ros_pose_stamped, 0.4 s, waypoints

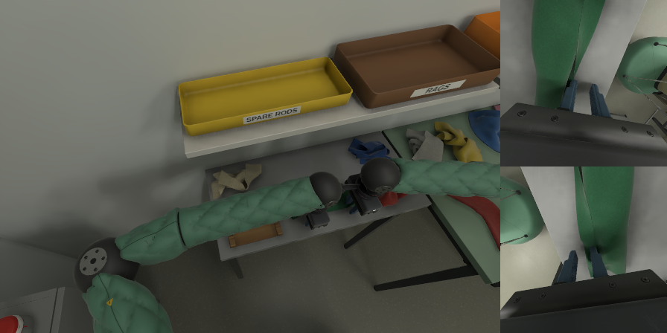R 634 -151 25, 0 0 -100, 100 3 0, 24. L 629 -1 21, 0 0 -100, -100 -3 -1, 25. Base. Camera 417 211 748, 52 -9 -85, -21 -98 -3
right_pose: {position: {x: 0.6340, y: -0.1512, z: 0.0249}, orientation: {x: 0.698, y: 0.716, z: 0.002, w: 0.001}}
right_gripper: {position: 0.0243}
left_pose: {position: {x: 0.6286, y: -0.0006, z: 0.0210}, orientation: {x: -0.718, y: 0.697, z: -0.001, w: 0.003}}
left_gripper: {position: 0.0247}
base: {forward: 0.0000, left: 0.0000, turn_left: 0.000}

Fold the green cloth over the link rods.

right_pose: {position: {x: 0.6261, y: -0.1513, z: 0.0156}, orientation: {x: 0.698, y: 0.716, z: 0.005, w: 0.001}}
left_pose: {position: {x: 0.6221, y: -0.0012, z: 0.0145}, orientation: {x: -0.718, y: 0.696, z: -0.002, w: 0.004}}
base: {forward: -0.0001, left: 0.0000, turn_left: 0.000}
